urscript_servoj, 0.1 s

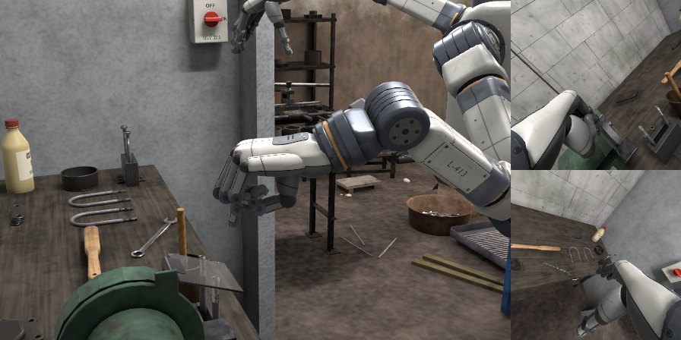R joints 115 4 -82 79 -103 94 -107, 474 75 1313, 0 0 -100, 100 0 0, 96, tips 15 -12 123, 21 106 124, 4 106 125, -13 107 122, -28 104 102. L joints -34 38 82 102 75 -67 -24, 255 602 1166, 41 18 -90, -83 -34 -44, 0, tips 21 -44 80, 17 -47 124, 6 -43 75, -10 -40 66, -22 -39 59. Torso joints 725. Camera -58 1175 1428, 43 -86 -29, -90 -44 -1
servoj([2.0008, 0.0670, -1.4335, 1.3739, -1.8049, 1.6464, -1.8588]) # right
rq_move(0) # right
set_thumb([0.015, -0.012, 0.123]) # right
set_index([0.021, 0.106, 0.124]) # right
set_middle([0.004, 0.106, 0.125]) # right
set_ring([-0.013, 0.107, 0.122]) # right
set_little([-0.028, 0.104, 0.102]) # right
servoj([-0.5874, 0.6702, 1.4398, 1.7858, 1.3044, -1.1613, -0.4246]) # left
rq_move(255) # left
set_thumb([0.021, -0.044, 0.080]) # left
set_index([0.017, -0.047, 0.124]) # left
set_middle([0.006, -0.043, 0.075]) # left
set_ring([-0.010, -0.040, 0.066]) # left
set_little([-0.022, -0.039, 0.059]) # left
set_torso([0.725])

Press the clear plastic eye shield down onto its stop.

servoj([2.0008, 0.0678, -1.4334, 1.3755, -1.8051, 1.6465, -1.8580]) # right
servoj([-0.6347, 0.6691, 1.5644, 1.8856, 1.3399, -1.2675, -0.3465]) # left
set_index([0.017, -0.048, 0.125]) # left
set_middle([0.007, -0.043, 0.075]) # left
set_ring([-0.010, -0.040, 0.067]) # left
